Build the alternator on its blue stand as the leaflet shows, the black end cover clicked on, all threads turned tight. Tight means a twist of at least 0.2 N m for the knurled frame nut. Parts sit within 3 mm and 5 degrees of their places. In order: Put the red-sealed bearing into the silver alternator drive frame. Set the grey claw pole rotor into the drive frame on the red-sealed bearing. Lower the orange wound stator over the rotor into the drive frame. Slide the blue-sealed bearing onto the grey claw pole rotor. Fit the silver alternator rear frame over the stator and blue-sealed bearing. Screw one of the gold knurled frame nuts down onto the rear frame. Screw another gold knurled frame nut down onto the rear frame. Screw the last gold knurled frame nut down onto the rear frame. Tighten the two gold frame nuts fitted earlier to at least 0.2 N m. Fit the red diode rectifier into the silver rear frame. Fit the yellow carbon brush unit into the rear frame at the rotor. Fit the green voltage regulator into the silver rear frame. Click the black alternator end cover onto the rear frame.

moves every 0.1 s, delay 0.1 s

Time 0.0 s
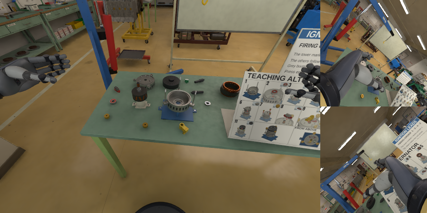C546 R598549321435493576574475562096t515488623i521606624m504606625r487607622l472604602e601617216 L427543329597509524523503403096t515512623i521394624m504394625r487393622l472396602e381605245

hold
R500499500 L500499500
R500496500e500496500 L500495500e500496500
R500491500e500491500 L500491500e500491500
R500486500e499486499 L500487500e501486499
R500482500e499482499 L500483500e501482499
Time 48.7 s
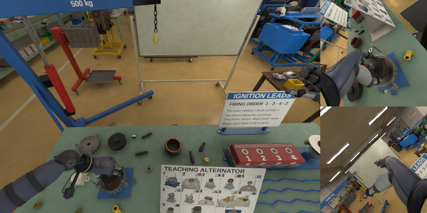C546 R598548321435494576574475562096t515488623i521606624m504606625r487607622l472604602e601617216 L438665293491600500402491482073t516490625i524402626m506402625r490458556l478459551e373596230

L501501499
L501501499
L501501499
L501500500
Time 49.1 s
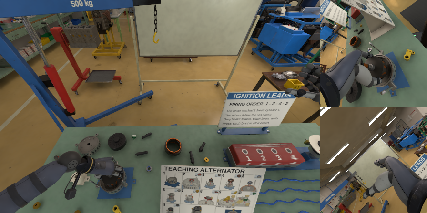C546 R598548321435494576574475562096t515488623i521606624m504606625r487607622l472604602e601617216 L438668293491600500402491482073t516490625i524402626m506402625r490458556l478459551e374597230

L501498500
L501497499
hold
hold
L501495500
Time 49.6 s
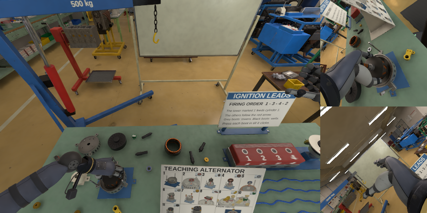C546 R598548321435494576574475562096t515488623i521606624m504606625r487607622l472604602e601617216 L438669293491600500402491481073t516490625i524402626m506402625r490458556l478459551e374597230

hold
hold
hold
L501495499
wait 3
L501500499500500500500t503458489i498521502m500523498r500499500
Lt501482498i499509501m500510500
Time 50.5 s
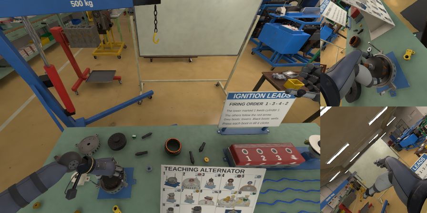C546 R598548321435494576574475562096t515488623i521606624m504606625r487607622l472604602e601617216 L438669293491600500402491482073t516490625i524402626m506402625r490458556l478459551e374597230

L500499499t500501500i500499500m500499500r500501500
Lt500502500i500498500m500498500r500501500
Lt500502500i500497500m500497500
Lt500502499i500497499m500496500
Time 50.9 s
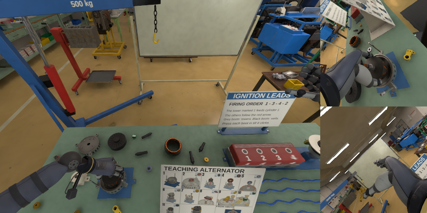C546 R598549321435494576574475562096t515488623i521606624m504606625r487607622l472604602e601617216 L438669294491600500402491481078t516493625i524400626m506400625r490458556l478459551e374597230

Lt500511499i500496499m500494500r500500503l500501501
Lt500519499i500496499r500501504l501502505
Lt500514499r500503504
L500500500t500505500m501499500r500501505l500501503
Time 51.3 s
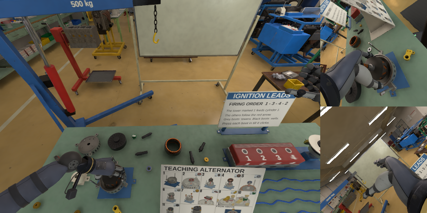C546 R598549321435494576574475562096t515488623i521606624m504606625r487607622l472604602e601617216 L438669294491600500402491482096t515508624i524394624m506394626r490459560l479460554e374597231

Lr500500504l500500502
L500496500r500499503l500500502
L500492500m500503500r500500502
L500483500t500499500i499501500m500504499r500500502l500500502
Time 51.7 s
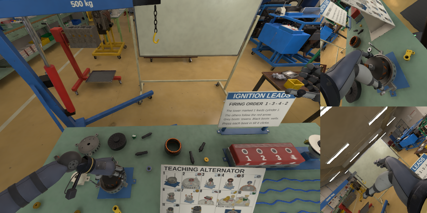C546 R598549321435494576574475562096t515488623i521606624m504606625r487607622l472604602e601617216 L438668294491600500402491482096t515510624i524394624m507394626r490460564l478461558e374597231

L500475500i499503501m500503500
L500468500i500503501
L500464500
L500466500
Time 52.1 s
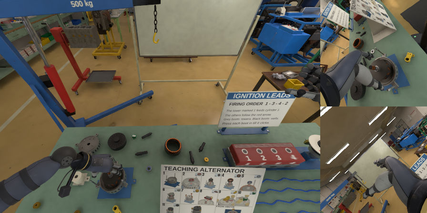C546 R598548321435494576574475562096t515488623i521606624m504606625r487607622l472604602e601617216 L438657294491600500402491481096t515509624i524397625m506397625r490460566l478461559e371592231

L499472500
L500483499
hold
L500499500
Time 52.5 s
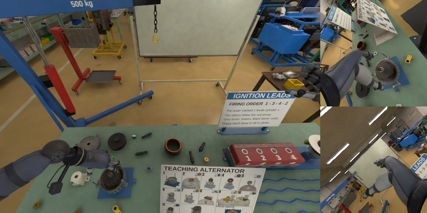C546 R598548321435493576574475562096t515488623i521606624m504606625r487607622l472604602e601617216 L438647293491600500402491482096t515509624i524398625m506397625r490460566l478461559e367586232

hold
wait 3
L500500501
hold
hold
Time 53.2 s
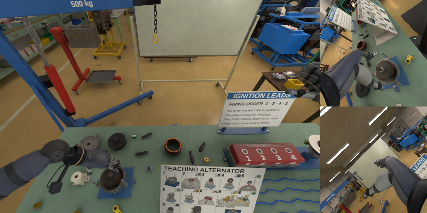C546 R598548321435494576574475562096t515488623i521606624m504606625r487607622l472604602e601617216 L437647294491600500402491481096t515509624i524398625m506397625r490460566l478461559e367586233

L499500500
hold
L500500500i500499500
Lt500506498i499493497m500497498r500500503l501500501
Lt497515493i498484492m499488494r499495523l501501511
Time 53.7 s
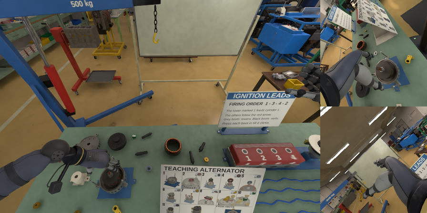C546 R598548321435494576574475562096t515488623i521606624m504606625r487607622l472604602e601617216 L437647294491600500402491481096t515509624i524397625m506397625r490460566l478461559e367586233

L500500500t499522487i498479487m498481489r496465546l498487536
Lt499521486i498478484m498480488r496423538l493447542
Lt500513489m498487491r498419513l490419515
Lt501506494i500493493m499491493r502451495l492434491
